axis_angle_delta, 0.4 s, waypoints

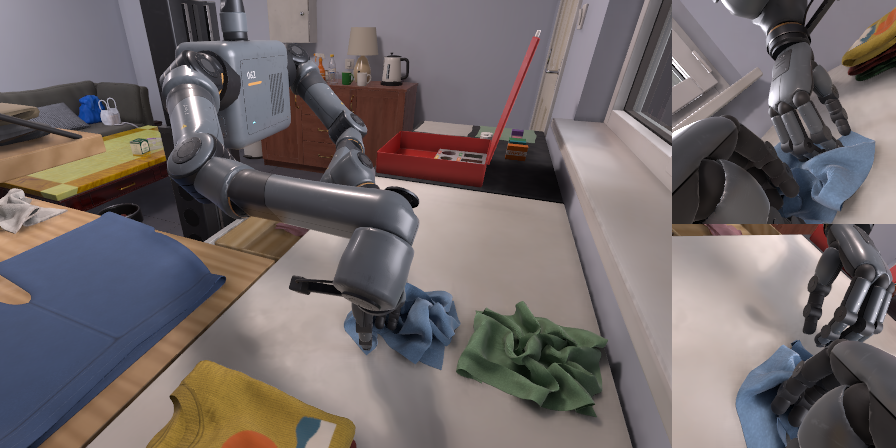R 561 -453 777, 0 2 -100, -9 100 2, 31, tips 17 23 123, 26 70 125, 6 70 124, -15 70 121. L 542 -328 806, 26 -32 -91, -63 66 -41, 16, tips 17 -30 124, 25 -63 125, 6 -63 125, -14 -63 121. Base. Camera 670 -877 1199, -32 82 -47, 93 37 0

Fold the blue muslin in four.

right position: 0.0 0.0 -0.4; rotation: 0.70 0.71 0.00 0.3; gripper: 0.0; thumb: 0.2 2.5 -0.7; index: -0.1 -1.5 -0.4; middle: 0.0 -0.7 -0.2; ring: 0.0 -0.7 0.0
left position: 0.1 0.0 -0.1; rotation: 0.64 0.77 -0.01 0.1; gripper: 1.6; thumb: 0.0 0.1 0.0; index: 0.0 -0.1 0.0; middle: 0.0 0.0 0.0; ring: 0.0 0.0 0.0
base: 0.0 0.0 0.0
